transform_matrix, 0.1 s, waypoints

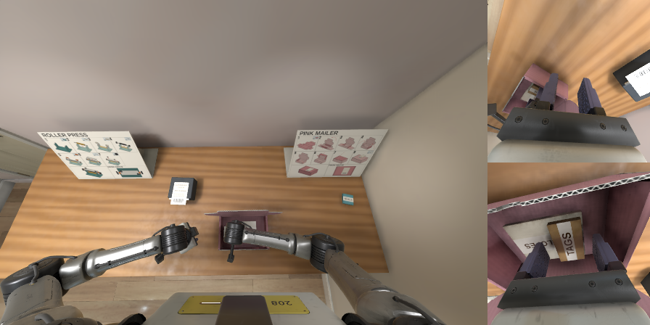R 191 37 58, 0 0 -100, -1 100 0, 74. L 176 222 161, 0 0 -100, 86 51 0, 36. Base. Head 0 69. Camera 216 0 908, 36 0 -93, 0 -100 0
right matrix: -1.000 -0.013 0.001 0.191 -0.013 1.000 0.004 0.037 -0.001 0.004 -1.000 0.058; gripper: 0.074
left matrix: -0.512 0.859 0.002 0.176 0.859 0.512 -0.001 0.222 -0.002 0.001 -1.000 0.161; gripper: 0.036
base: 0.000 0.000 0.000
head: -0.002 1.198

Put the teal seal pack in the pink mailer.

right matrix: -1.000 -0.015 0.002 0.191 -0.015 1.000 0.002 0.027 -0.002 0.002 -1.000 0.101
left matrix: -0.512 0.859 0.002 0.177 0.859 0.512 -0.001 0.221 -0.002 0.002 -1.000 0.161
head: 0.011 1.194
